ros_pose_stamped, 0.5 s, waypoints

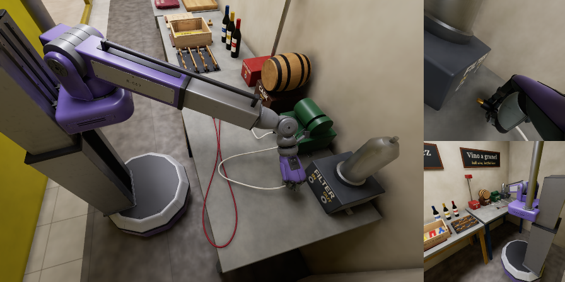R 625 -514 862, 5 -11 -99, -11 -99 11, 11, tips 14 33 122, 23 60 122, 6 58 122, -8 29 64, -17 31 56. Base. Camera 239 -684 1522, 21 56 -80, 94 -34 1
pose: {position: {x: 0.6251, y: -0.5136, z: 0.8622}, orientation: {x: 0.997, y: -0.055, z: 0.029, w: 0.055}}
gripper: {position: 0.0112}
thumb: {thumb_x: 0.0143, thumb_y: 0.0327, thumb_z: 0.1215}
index: {index_x: 0.0231, index_y: 0.0600, index_z: 0.1224}
middle: {middle_x: 0.0065, middle_y: 0.0577, middle_z: 0.1224}
ring: {ring_x: -0.0077, ring_y: 0.0291, ring_z: 0.0637}
little: {little_x: -0.0171, little_y: 0.0311, little_z: 0.0562}
base: {forward: 0.0000, left: 0.0000, turn_left: 0.000}

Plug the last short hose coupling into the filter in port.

pose: {position: {x: 0.6692, y: -0.5190, z: 0.8631}, orientation: {x: 0.996, y: -0.057, z: 0.052, w: 0.052}}
gripper: {position: 0.0000}
thumb: {thumb_x: 0.0160, thumb_y: 0.0480, thumb_z: 0.1163}
index: {index_x: 0.0219, index_y: 0.0524, index_z: 0.1207}
middle: {middle_x: 0.0055, middle_y: 0.0503, middle_z: 0.1192}
ring: {ring_x: -0.0080, ring_y: 0.0288, ring_z: 0.0632}
little: {little_x: -0.0166, little_y: 0.0311, little_z: 0.0569}
base: {forward: 0.0002, left: 0.0001, turn_left: 0.000}
